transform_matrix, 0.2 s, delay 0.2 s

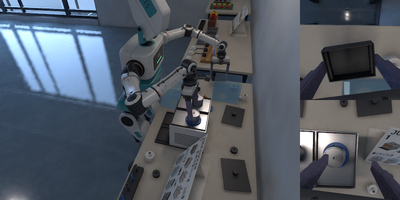R 423 -300 1036, 15 -2 -99, -10 -100 0, 100. L 525 418 806, 2 -10 -99, 99 16 1, 109. Base. Camera 520 -1160 1809, -28 72 -63, 95 32 -6
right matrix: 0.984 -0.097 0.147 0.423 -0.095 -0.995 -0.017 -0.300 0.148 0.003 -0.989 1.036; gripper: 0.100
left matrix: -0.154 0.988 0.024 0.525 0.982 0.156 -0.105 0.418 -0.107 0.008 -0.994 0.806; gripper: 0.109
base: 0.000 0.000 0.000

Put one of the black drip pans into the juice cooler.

right matrix: 0.984 -0.097 0.147 0.423 -0.095 -0.995 -0.017 -0.300 0.148 0.003 -0.989 1.037
left matrix: -0.323 0.946 0.039 0.525 0.941 0.325 -0.097 0.410 -0.104 0.005 -0.995 0.897; gripper: 0.099
